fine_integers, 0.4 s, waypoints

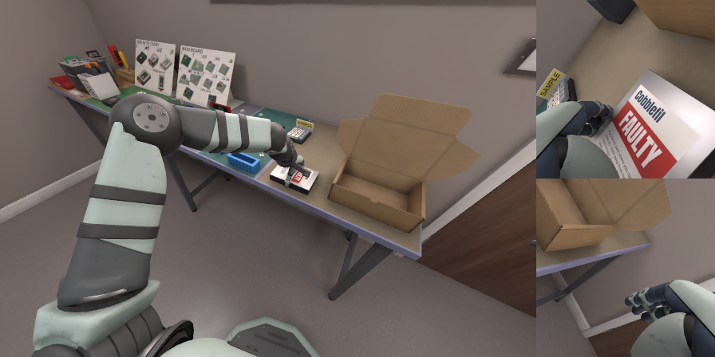R 367 -426 940, 0 0 -100, 100 0 0, 81, tips 13 -10 103, 18 89 104, 3 90 105, -11 90 102. L 596 62 814, -1 1 -100, -96 28 1, 81, tips 13 12 101, 18 -98 98, 3 -97 101, -10 -98 97. Base. Head 16 45. Camera 132 22 1262, 68 20 -71, 28 -96 0
36729,-42567,93980,-22199,-22189,9,8060,1251,-1034,10330,1776,8898,10428,330,8962,10529,-1056,8989,10218,59592,6219,81384,18889,-25053,-170,8060,1317,1153,10143,1785,-9829,9762,323,-9728,10121,-1048,-9759,9732,0,0,0,2824,7863

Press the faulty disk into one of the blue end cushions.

36678,-42564,94022,-22212,-22202,-2,8060,1251,-1032,10330,1776,8896,10428,329,8961,10529,-1056,8988,10219,59709,6728,88972,18699,-25972,-35,8060,1236,-2339,10401,1678,-8312,10268,409,-8220,10321,-1049,-9151,10032,-3,-4,1,2817,7863
